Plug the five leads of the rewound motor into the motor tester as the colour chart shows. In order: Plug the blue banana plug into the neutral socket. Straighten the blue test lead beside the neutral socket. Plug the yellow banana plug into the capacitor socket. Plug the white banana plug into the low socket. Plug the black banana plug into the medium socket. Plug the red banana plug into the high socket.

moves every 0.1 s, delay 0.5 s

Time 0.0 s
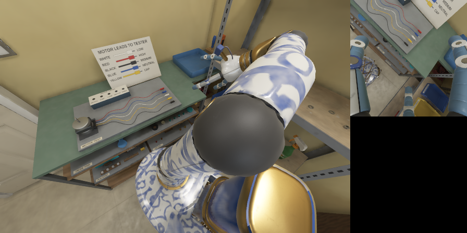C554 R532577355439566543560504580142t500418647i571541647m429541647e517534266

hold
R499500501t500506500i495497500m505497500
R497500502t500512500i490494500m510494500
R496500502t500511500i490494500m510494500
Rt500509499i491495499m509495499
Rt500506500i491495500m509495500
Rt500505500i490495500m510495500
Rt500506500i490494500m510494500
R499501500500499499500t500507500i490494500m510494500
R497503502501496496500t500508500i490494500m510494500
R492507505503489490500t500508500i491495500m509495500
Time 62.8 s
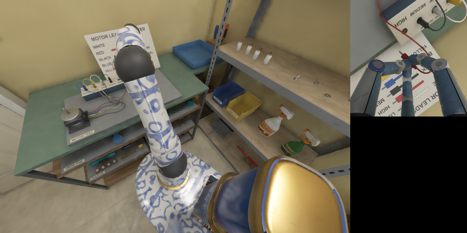C554 R415600413442576531431435531000t500497639i510502644m490502644e474543317

hold
hold
R500505499
R499510499501500501500
R499511500
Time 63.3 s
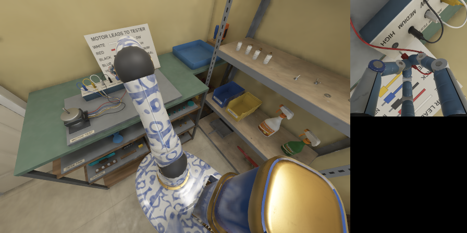C554 R407609412436568535442427535000t500497639i510502644m490502644e474543317

R500509500
R501509500
R501510500
R500508500
hold
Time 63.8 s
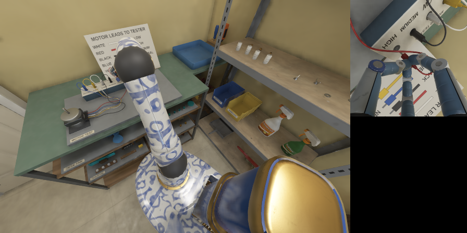C554 R406612412435567535443426535000t500497639i510502644m490502644e474544318

R500503499
hold
R500503500
R500506500
R500510499
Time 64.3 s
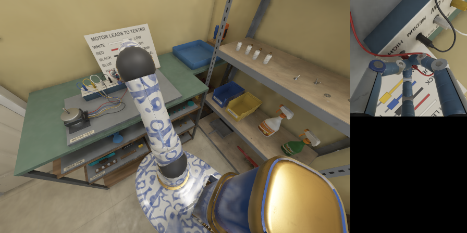C554 R407616412434567536443425534000t500498639i510502644m490502644e474544319

R501513499
R500514500
R500511500t500512492i468484472m532484472
hold
R499504500
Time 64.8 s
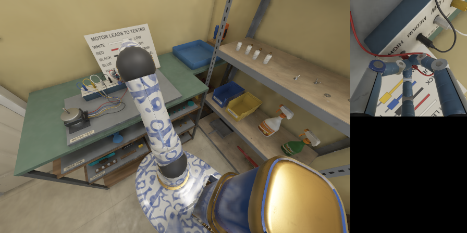C554 R407616412434566536443425534000t500498639i510502644m490503644e474544319

R499499500t500511492i467483471
R499498500m532482471
Rt500512492
hold
hold
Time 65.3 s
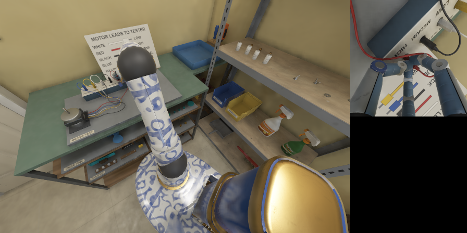C554 R407618412434566536444425534000t500501638i510504644m490505644e474544320

hold
R499500500t500513491
R499501500t500506496i475489481m525488481
R499500500t500492504i492499495m507498495
Rt500481507i506507501m494506501
